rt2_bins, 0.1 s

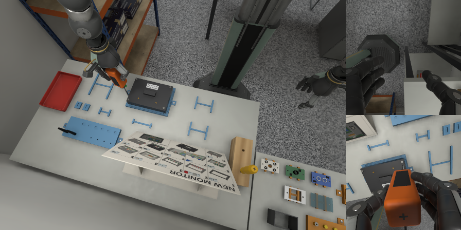R 486 -528 239, 0 -1 -100, -16 -99 1, 36, tips 0 -28 144, 23 22 146, 0 26 146, -23 24 146. L 331 224 130, -1 0 -100, 99 -11 -1, 69, tips 0 44 145, 23 -43 147, 0 -43 147, -23 -43 147. Base. Camera 782 -214 789, -33 -11 -94, -26 97 -2

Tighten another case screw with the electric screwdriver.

0 113 128 129 127 128 120 213 128 128 128 128 128 128 128 128 128 128 128 128 128 128 128 128 128 128 115 128 128 128 128 128 128 128 128 128 128 128 128 128 128 128
